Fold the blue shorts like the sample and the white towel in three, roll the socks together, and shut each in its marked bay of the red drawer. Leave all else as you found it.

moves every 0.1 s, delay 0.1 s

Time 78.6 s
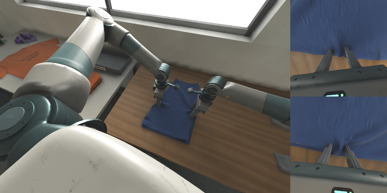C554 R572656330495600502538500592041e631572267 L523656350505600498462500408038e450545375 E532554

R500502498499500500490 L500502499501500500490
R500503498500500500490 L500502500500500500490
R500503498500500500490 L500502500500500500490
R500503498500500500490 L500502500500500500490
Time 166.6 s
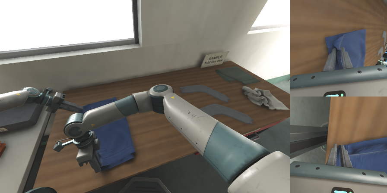C546 R441652278510593466473536589028e516581325 L387652366564575519568434531028e338563276 E502546

R501499499
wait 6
R501494501 L495496497499500500500
R501487502 L490492495499500501500
R501476505 L485483493499500502500
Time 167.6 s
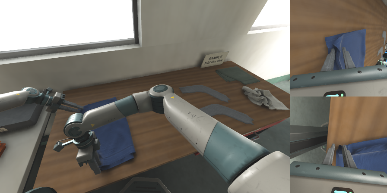C546 R442651278510593466473536589028e516580326 L386652365564575519568434531028e338562276 E502546

R502469507500501500500 L485475493499501504500
R504468508502501500500 L489472493500504508500e497484496
R506472510504501501500 L494473494501508513500e498484498
R511476511505500501500 L498474494501511516500e499483500
